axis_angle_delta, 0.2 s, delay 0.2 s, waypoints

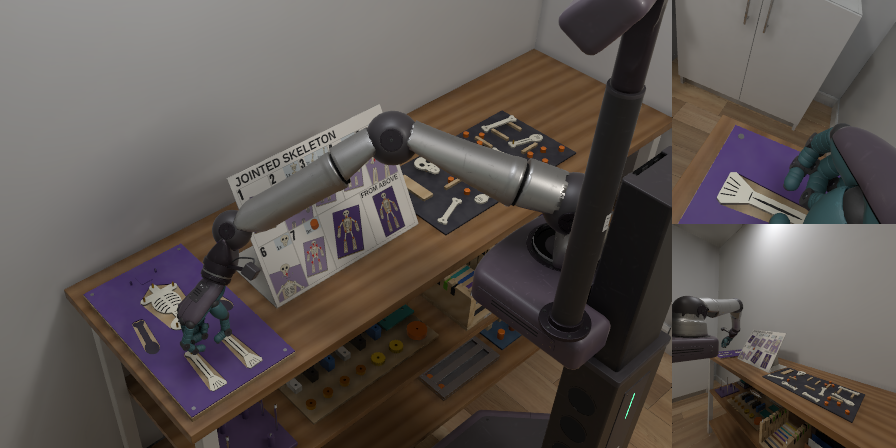R 429 577 68, -28 1 -96, 7 100 -1, 10, tips 18 29 106, 18 65 107, 7 43 74, -10 40 65, -21 39 59. Base. Camera -555 1116 1364, 56 -49 -66, -66 -75 0

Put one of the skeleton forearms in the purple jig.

position: -0.4 -11.2 2.1; rotation: -0.07 -0.13 -0.99 10.9; gripper: 1.0; thumb: 0.0 0.0 0.0; index: 0.0 -0.1 -0.1; middle: 0.0 0.0 0.0; ring: 0.0 0.0 0.1; little: 0.0 0.0 0.1
base: 0.0 0.1 0.0
